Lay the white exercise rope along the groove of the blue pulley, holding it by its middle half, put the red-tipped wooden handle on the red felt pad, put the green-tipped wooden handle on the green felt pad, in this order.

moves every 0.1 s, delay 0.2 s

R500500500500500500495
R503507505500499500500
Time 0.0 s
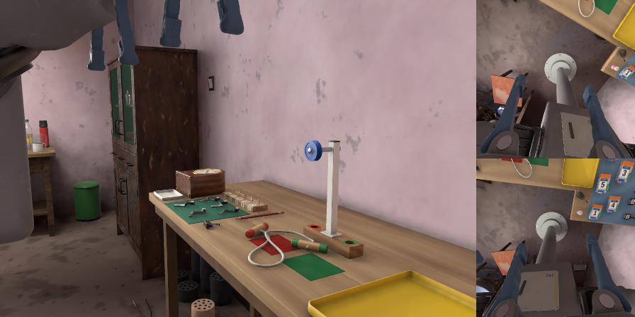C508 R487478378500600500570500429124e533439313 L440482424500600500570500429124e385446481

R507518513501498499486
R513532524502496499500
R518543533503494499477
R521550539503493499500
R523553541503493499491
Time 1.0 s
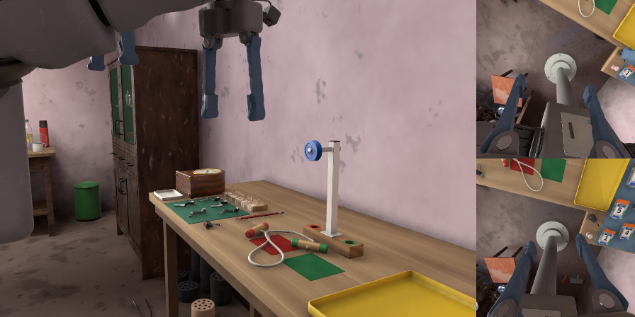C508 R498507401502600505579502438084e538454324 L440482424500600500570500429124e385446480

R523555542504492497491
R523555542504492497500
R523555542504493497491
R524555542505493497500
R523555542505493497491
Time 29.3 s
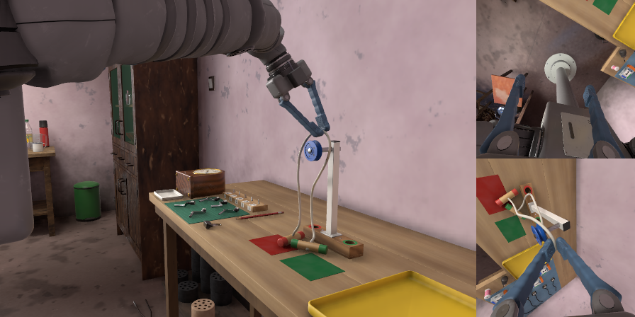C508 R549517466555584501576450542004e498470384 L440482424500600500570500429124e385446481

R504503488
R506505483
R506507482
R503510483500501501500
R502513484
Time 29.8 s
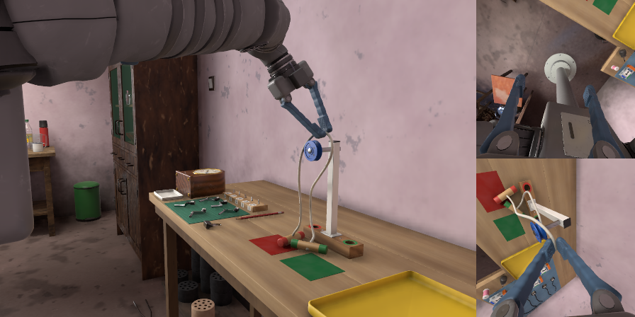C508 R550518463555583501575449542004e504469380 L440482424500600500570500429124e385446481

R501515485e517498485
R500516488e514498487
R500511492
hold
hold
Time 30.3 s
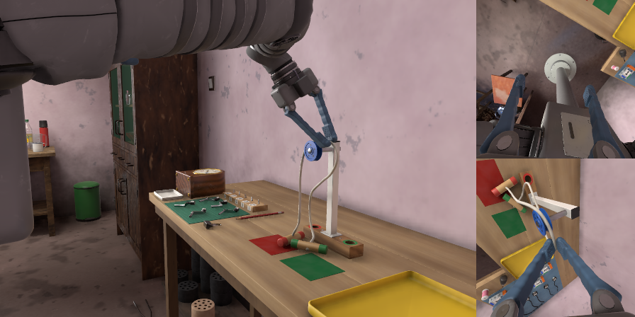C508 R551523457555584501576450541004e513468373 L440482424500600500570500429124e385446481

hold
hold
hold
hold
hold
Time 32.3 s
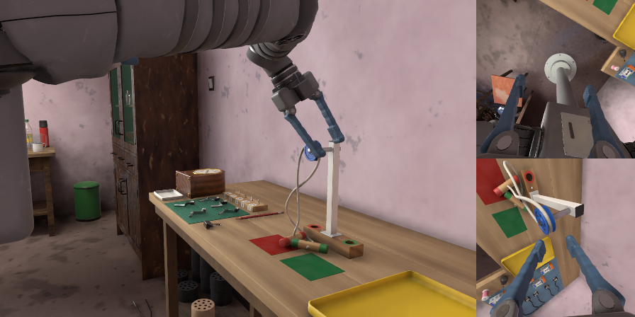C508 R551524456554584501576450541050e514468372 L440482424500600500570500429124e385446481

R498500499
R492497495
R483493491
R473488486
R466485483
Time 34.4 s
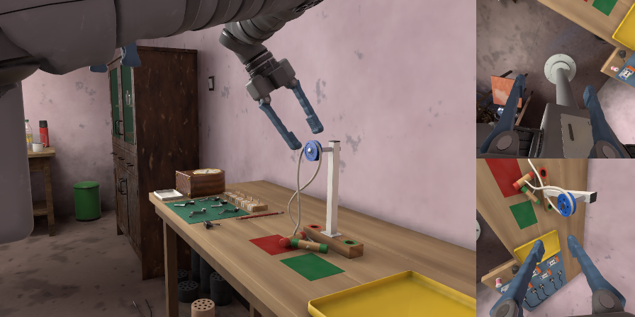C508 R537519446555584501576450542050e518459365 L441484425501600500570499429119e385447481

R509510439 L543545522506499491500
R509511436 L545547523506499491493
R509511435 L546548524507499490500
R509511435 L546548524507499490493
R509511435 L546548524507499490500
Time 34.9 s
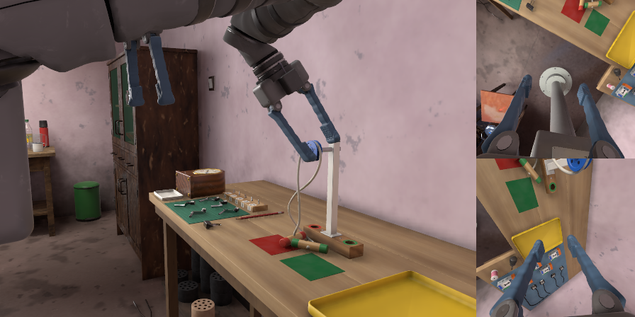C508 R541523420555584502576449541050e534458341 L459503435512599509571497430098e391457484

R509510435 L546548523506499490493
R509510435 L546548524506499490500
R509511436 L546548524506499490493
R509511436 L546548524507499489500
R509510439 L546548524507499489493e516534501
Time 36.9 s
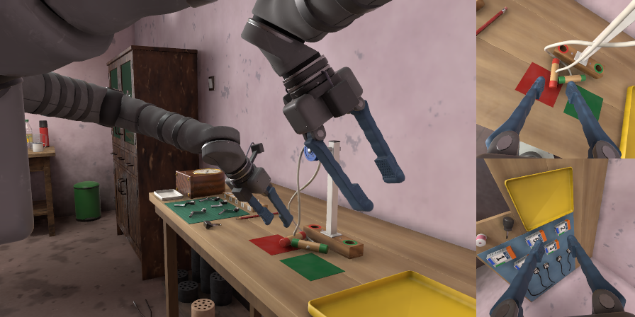C508 R549531372554584501576450541050e543463295 L524572469553576538570486430046e417501480

hold
L503510502
L506520504e505507496
L509529505500501500500e508510494
L509532505500501500496e508511493
L508528504e507511493
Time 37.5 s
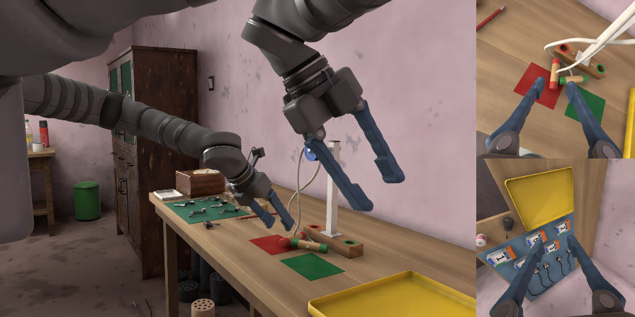C508 R549531372554584501576450541050e543463295 L526577471553576538570486430046e418503479

L506523504e506510494
L504513503
L502507501
hold
L500500500500500500460
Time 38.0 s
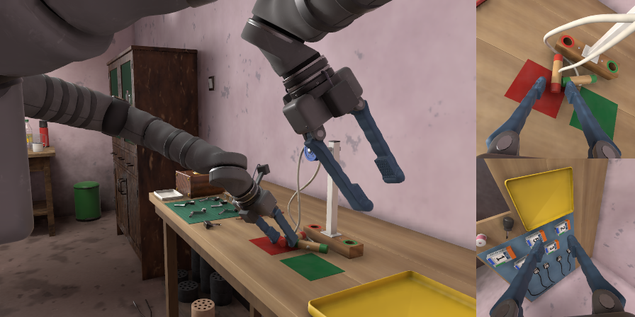C508 R549531372554584501576450541050e543463295 L528586472553576538570486430042e421507477

L500500500500500500460
L500500500500500500474
hold
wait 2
L500495500499504501500
L499492500499510502500
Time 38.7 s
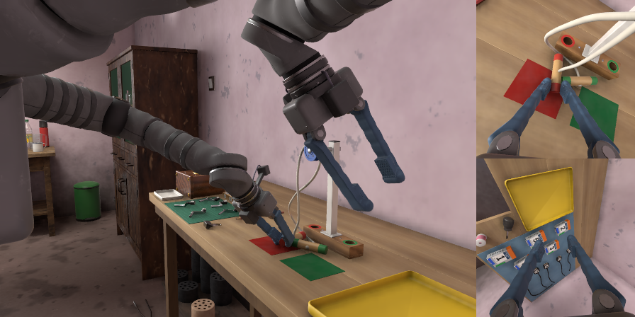C508 R549531372554584501576450541050e543463295 L528586472553576538570486430020e421507477

L494491503499516503500
L488495504498520503500
L483498507498522502500
L481500508498523501500
L480501508499524500500
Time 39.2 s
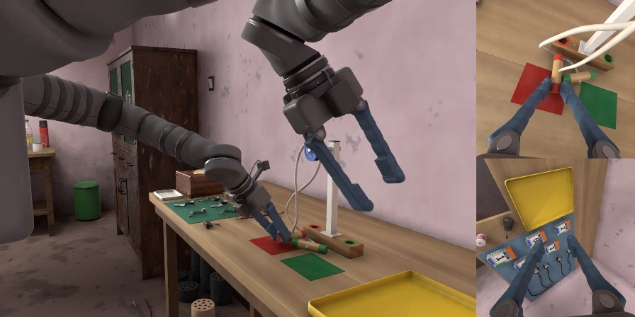C508 R549531372554584501576450541050e543463295 L526584473556578527556487418020e416504480

L480501508499524499500
L480501508499524498500
L481501508500523497500
L484500507500519497500
L487500506500515497500
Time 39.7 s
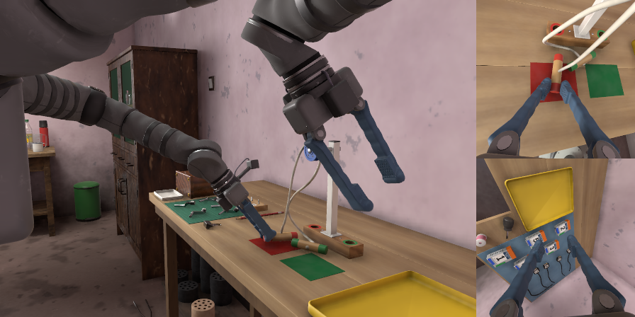C508 R549531372554584501576450541050e543463295 L516584476563578503522486403020e400499486

hold
hold
L499500500
hold
hold
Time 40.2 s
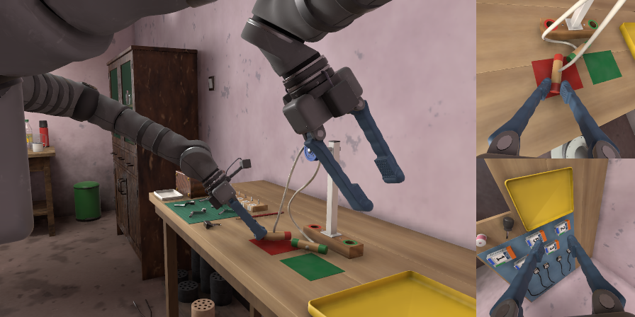C508 R549531372554584501576450541050e543463295 L513584478565576495508486401020e396497487

L499503499
L498505498
L498505498
hold
hold
hold
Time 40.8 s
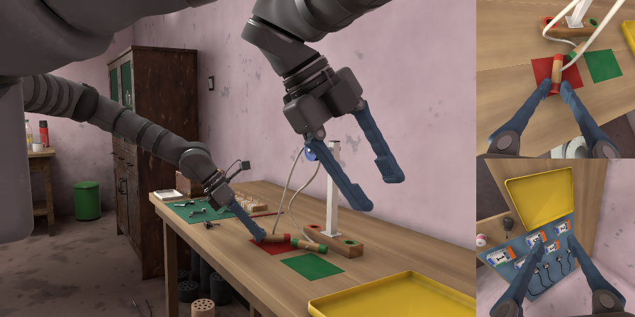C508 R549531372554584501576450541050e543463295 L513585477565576495509486401020e396498487

hold
L500500500500500500527
hold
hold
hold
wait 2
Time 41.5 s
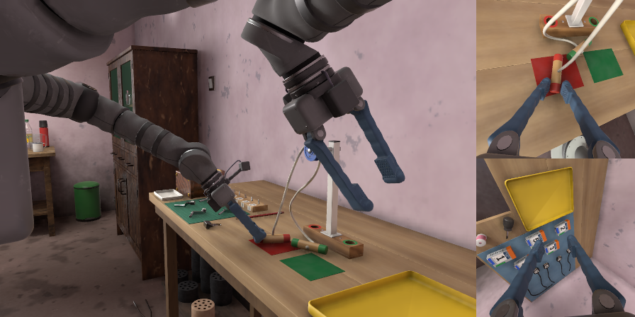C508 R549531372554584501576450541050e543463295 L513585477565576495509486401045e396498487

L498496500
L495488500
L492478501
L489469501
L488468501
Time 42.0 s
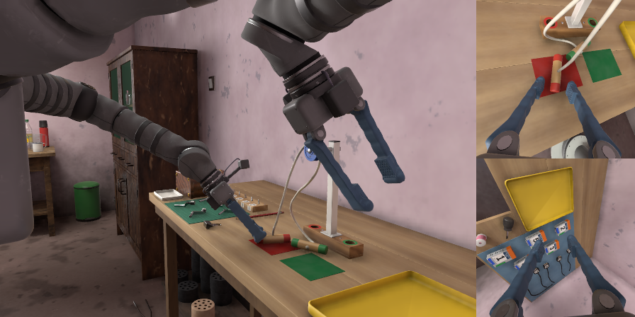C508 R549531372554584501576450541050e543463295 L511582477565576495509486401047e394496488

L490472500
L493481500500501500500
L496490500
hold
hold
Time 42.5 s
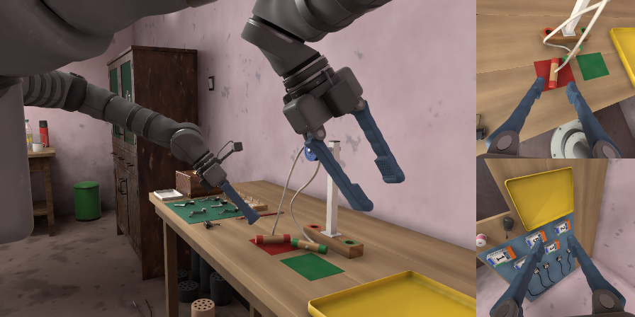C508 R549531372554584501576450541050e543463295 L508572477565576495508486401047e388491489

hold
R500506512501498503500 L491492501500498501500
R500514526502495506497 L481484503500497503500
R501523542503492511500 L468473506499495504500
R501528553504491513496 L459467508499494506500
R501531560504489515500 L453463508499493506500
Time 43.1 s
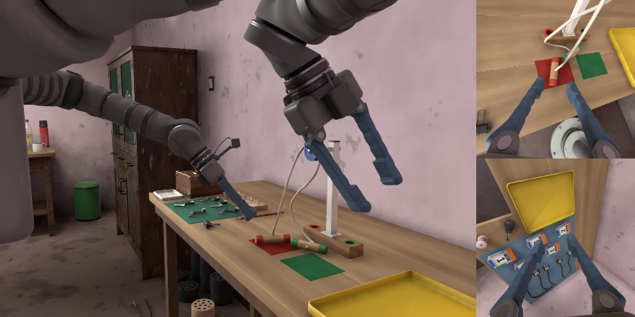C508 R549533377551586503577453543049e544466298 L504568478564577496510486402047e383487490

R501532562505489515500 L451461508499493507500
R501532563506488515500 L451460508499493507500
R501532563507488514500 L451459508499493507500e456479494
R501532563508488514500 L451460508499493507500
R501532564508488514496 L451460509499492507500
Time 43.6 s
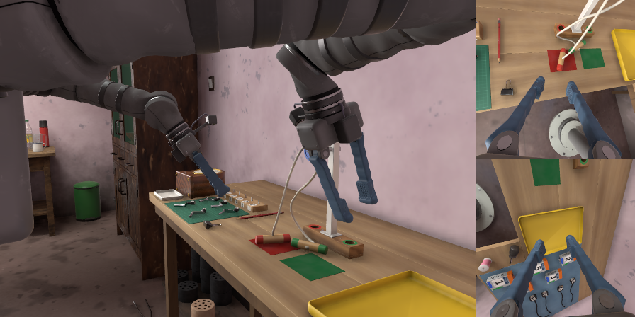C508 R549545400532594512578466552046e545476310 L486554481558581501521486403047e367480489

R501532563509488514500 L451461509499492507500
R501532564509488513495 L454462508499493506500
R501532563510488513500 L461468506500494505500
R501532563510489512500 L470476505500496504500
R501532563511489512500 L482486503500497503500
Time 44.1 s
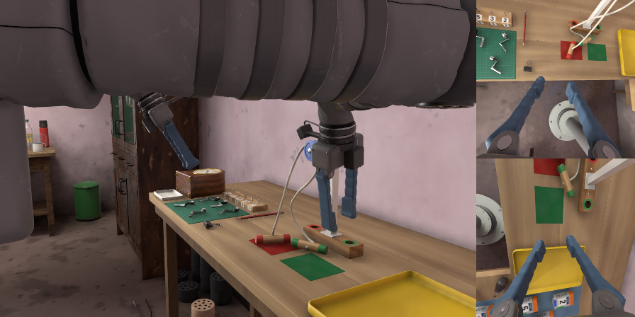C508 R549560429506596526574478564041e542493330 L464536484550586506533488407047e346475484

R501530561511489511500
R501526552510491509500
R501520540508493507497
R501512524 L500499500
hold
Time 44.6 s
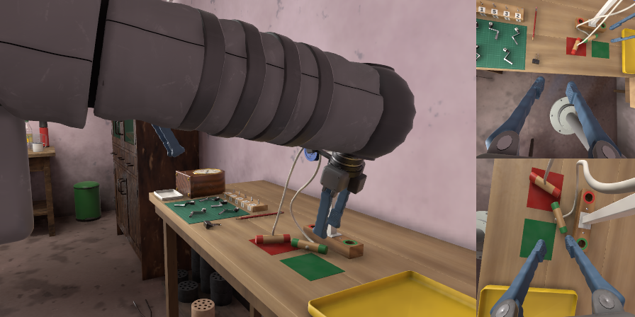C508 R548572453484591537567482572041e531505352 L458531485547588508537489408047e343475482

hold
hold
hold
R500500500
hold
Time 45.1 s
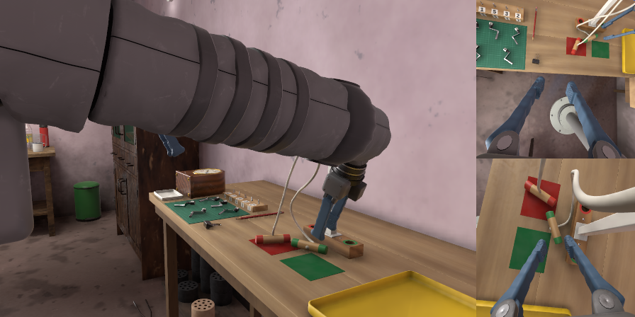C508 R549574458481590540565481573038e528505356 L458531485547588508537489408047e343475482

hold
R497509505
R495518511501500500497
R492526515
R493527516
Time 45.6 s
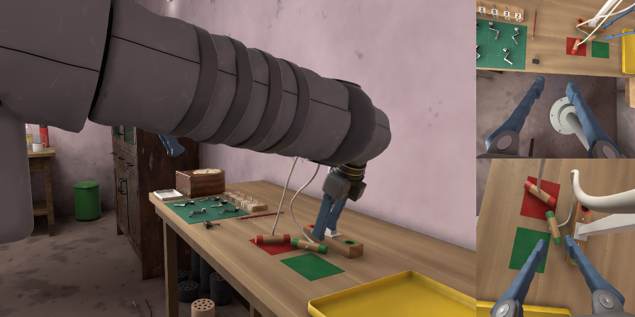C508 R549575458482590540566481573038e528506356 L458531485547588508537489408047e343475482

R493525513
R495520511
R497513506
R499507503
hold
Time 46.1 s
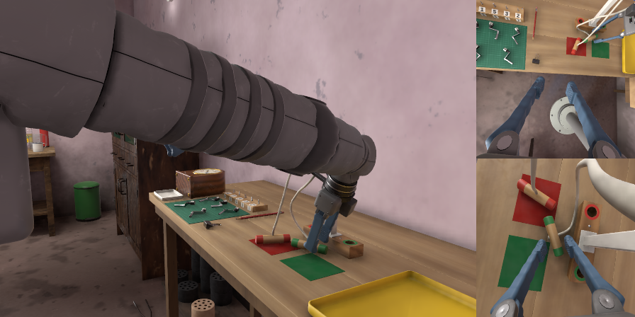C508 R545585464481589540565481573038e519510365 L458531485547588508537489408047e343475482

R500501501500500500465
hold
hold
hold
hold
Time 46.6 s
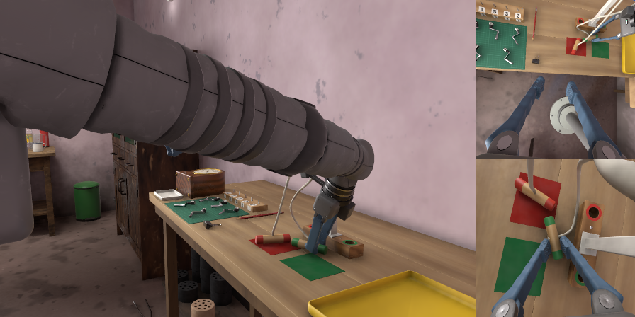C508 R545587464481589541565481573020e517511367 L457531485547588508537489408047e343475482

hold
R500495491
R499491479
R497492460
R494495446
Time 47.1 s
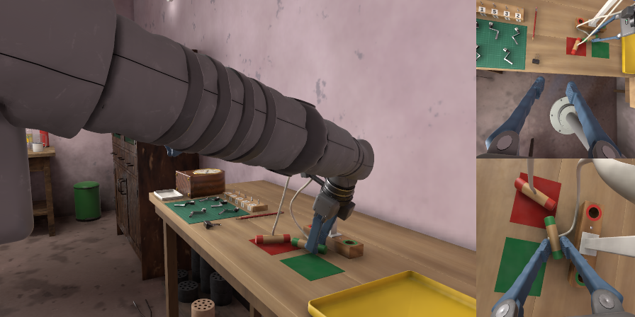C508 R545586464481590540565481573020e518511366 L457531485547588508537489408047e343475482

R493499446
R494500455
R496501472
hold
hold
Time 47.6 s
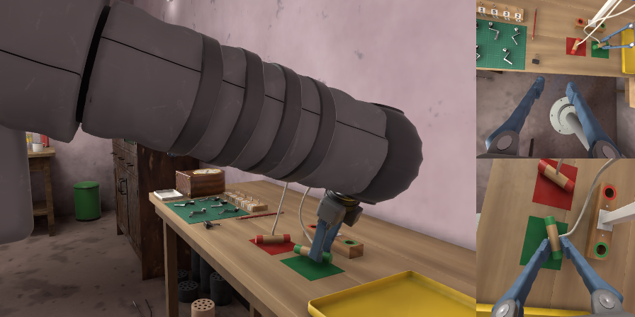C508 R544584444482589541566480573019e536513336 L458531485547588508537489408047e343475482

R500500499499500500500
hold
hold
hold
hold
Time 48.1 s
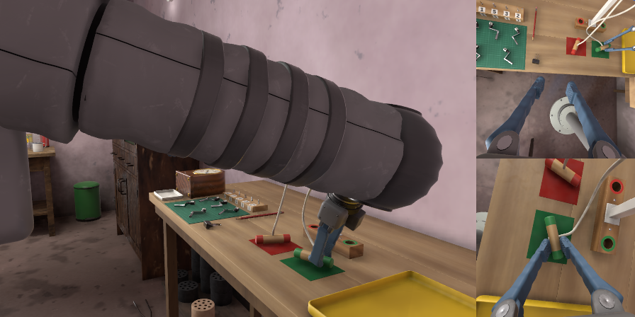C508 R544585442481590540566481573019e536513336 L458531485547588508537489408047e343475482

R499503500
R499505499
R499506499
R500503499
hold
hold
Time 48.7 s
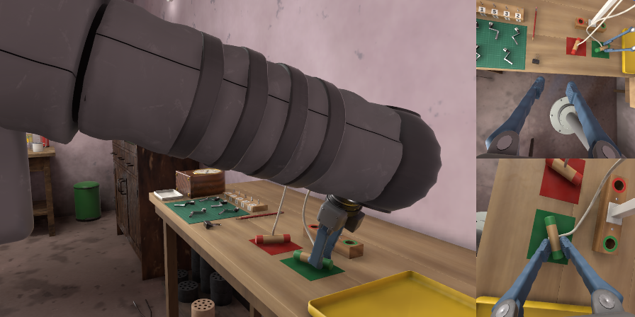C508 R543586442481590540566481573019e536513336 L458531485547588508537489408047e343475482

hold
R500500500500500500518
hold
hold
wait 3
R501494497
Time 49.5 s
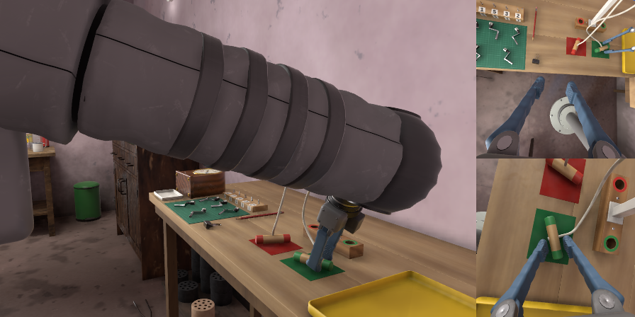C508 R543586442482590540566481573037e536514336 L458531485547588508537489408047e343475482

R503482492
R503466487
R500451485
R493443486
R485438490
